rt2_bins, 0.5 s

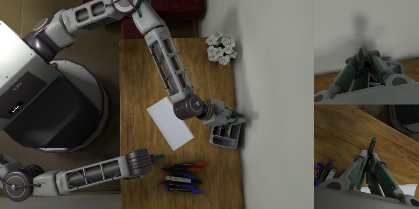R 620 152 56, 1 0 -100, -81 59 -1, 10. L 767 504 157, 67 51 -53, 69 -70 20, 11. Camera 622 215 1150, -10 12 -99, 73 68 1

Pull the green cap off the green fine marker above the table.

0 128 128 128 128 128 128 255 134 128 124 137 145 126 235
